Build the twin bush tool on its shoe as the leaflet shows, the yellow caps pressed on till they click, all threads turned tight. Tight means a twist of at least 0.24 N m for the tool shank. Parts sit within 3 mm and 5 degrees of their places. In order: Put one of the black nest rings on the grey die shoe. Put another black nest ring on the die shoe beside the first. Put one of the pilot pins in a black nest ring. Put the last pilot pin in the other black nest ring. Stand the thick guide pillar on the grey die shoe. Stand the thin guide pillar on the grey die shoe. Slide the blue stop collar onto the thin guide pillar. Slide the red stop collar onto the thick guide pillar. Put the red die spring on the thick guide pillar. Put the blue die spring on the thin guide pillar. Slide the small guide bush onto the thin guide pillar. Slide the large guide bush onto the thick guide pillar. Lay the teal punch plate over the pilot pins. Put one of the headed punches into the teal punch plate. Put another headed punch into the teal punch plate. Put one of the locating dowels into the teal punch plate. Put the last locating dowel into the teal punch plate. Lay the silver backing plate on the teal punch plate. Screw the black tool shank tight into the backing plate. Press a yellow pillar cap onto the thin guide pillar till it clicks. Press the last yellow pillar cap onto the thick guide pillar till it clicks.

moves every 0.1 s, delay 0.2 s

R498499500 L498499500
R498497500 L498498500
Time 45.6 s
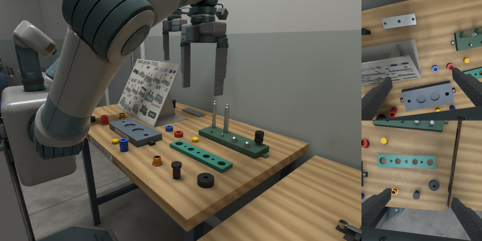C519 R515533411500600500559500419128e474490341 L494522524500600500558500419128e414484522

R499493500e501495501 L498494500e503497499
R499487500e502488502 L498488500e503491500
R498481501e502481501 L498481500e502483500
R498475501e502476502 L498475500e503479499
R498469501e501473502 L498469501e505477497
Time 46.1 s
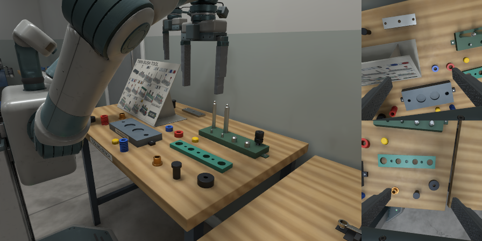C519 R515531411500600500559500419128e474489341 L494520524500600500558500419128e414483522

R499466500e500471503 L498466500e507477496
R498468500e500471503 L498468500e506477497
R498470500e501473502 L498471500e505477498
R498472500e501474501 L498473501e504477499
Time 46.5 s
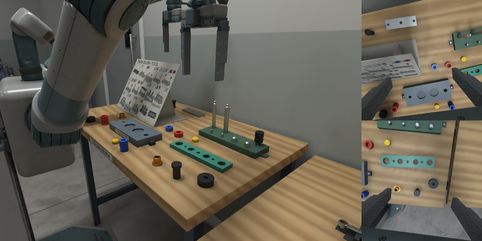C519 R515522411500600500559500419128e474480341 L494511524500600500559500419128e414474521

R499473500e502475501 L498474501e503476500
R499473500e502474501 L498474500e503476500
R498472500e502473501 L498472500e503476500
R498471500e501473501 L498471500e503475499
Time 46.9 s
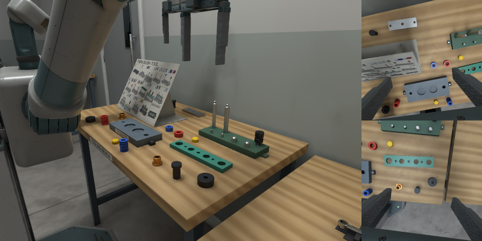C519 R515512411500600500559500419128e474471341 L494501524500600500558500419128e415466521

R498471500e501472501 L498471500e504475499
R498471500e501472502 L498472500e503475499
R498472501e502473502 L498472500e503475499
R498473501e502473501 L498473501e503475500
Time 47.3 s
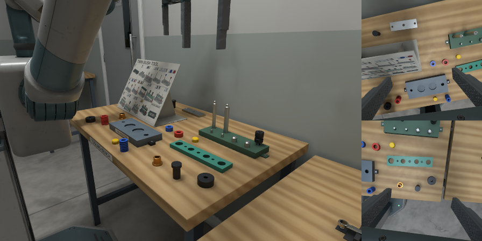C519 R515503411500600500559500419128e474461341 L494492524500600500559500419128e415456521

R498473501e502473501 L498473501e503475500
R498471500e501473501 L498472500e503475499
R498471500e501473502 L498472500e503476499
R498471500e501473502 L498472500e503476499
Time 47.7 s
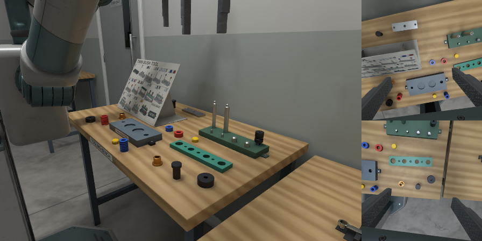C519 R515494411500600500559500419128e474452341 L494483524500600500558500419128e415447521

R498474500e502474501 L498474500e502475500
R499477500e503475500 L498477500e500474502
R499483500e503481499 L497483500e500478503
L497490500e501488502
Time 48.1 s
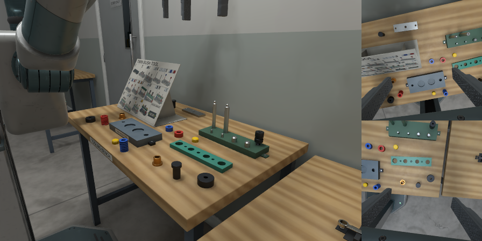C519 R515485411500600500559500419128e474443341 L494474524500600500558500419128e415438521

R498495501
hold
hold
R498498500
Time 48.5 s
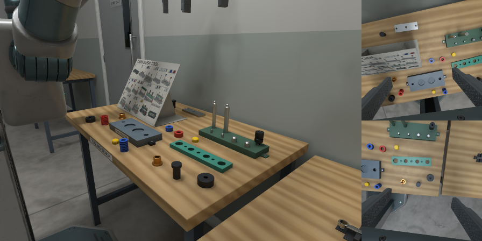C519 R515481411500600500559500419128e474438341 L494470524500600500558500419128e414431522

hold
hold
B498500500
B489499500
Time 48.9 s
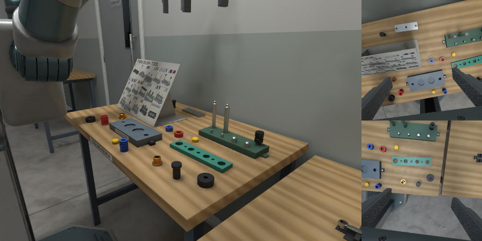C519 R515481411500600500559500419128e474438341 L494469524500600500558500419128e414431522

B475498500
L495497498 B459497500
B447497501
B441496501
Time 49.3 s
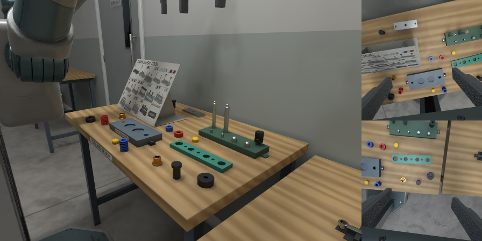C519 R512481408499600500559500419128e471438338 L491470521499600499559500419128e410431519

B441496500
B447496500
B458498500
B474498500
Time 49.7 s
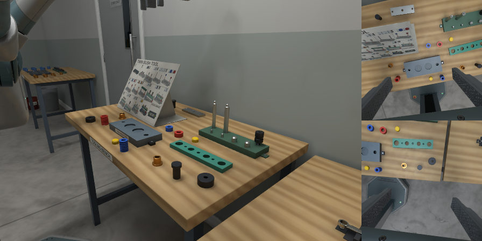C519 R491480391500600500559500419128e453438323 L469468504500600500558500419128e392431505

hold
hold
hold
hold
